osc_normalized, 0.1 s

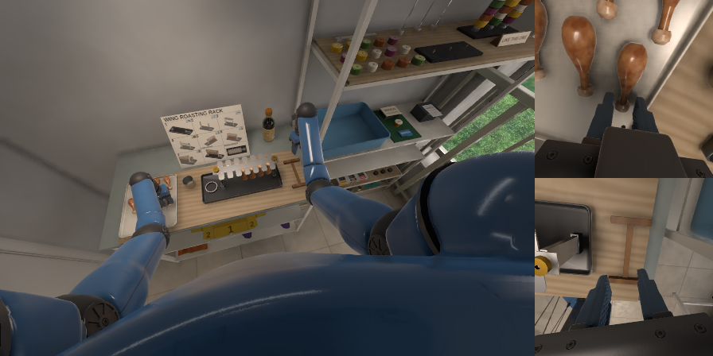R 602 -298 214, 0 0 -100, 27 -96 0, 36. L 562 398 45, 0 0 -100, 24 -97 0, 28. Base. Head -14 60. Camera 95 -16 904, 49 -12 -87, -24 -97 0

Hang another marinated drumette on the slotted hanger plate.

[0.000, 0.000, 0.000, 0.000, 0.000, 0.000, 0.23, -0.003, 0.001, -0.026, 0.000, 0.000, 0.000, 0.40, 0.000, 0.000, 0.000, 0.000, 0.000]
